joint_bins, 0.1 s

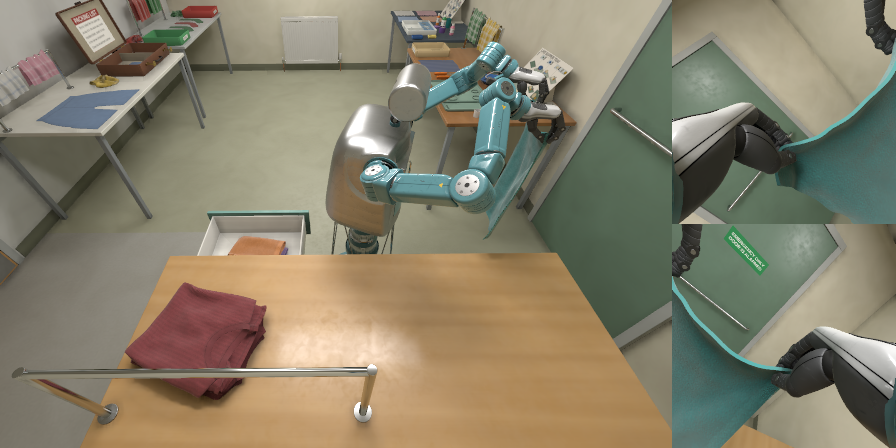R joints 120 27 -61 104 57 -96 60, 528 -76 1319, 46 7 -88, 87 13 47, 0, tips 17 42 123, 20 56 124, 4 53 122. L joints 119 39 -60 109 63 -93 55, 525 151 1320, 46 -6 -88, -88 12 -47, 0, tips 15 -40 123, 21 -54 125, 4 -54 124. Torso joints 279. Base. Camera 175 -1023 1793, -21 66 -72, 96 29 -1

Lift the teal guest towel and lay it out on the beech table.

127 132 130 130 129 129 126 0 128 128 128 128 128 128 128 128 128 129 125 127 129 127 125 132 0 128 128 128 128 128 128 128 128 128 128 128 128 128
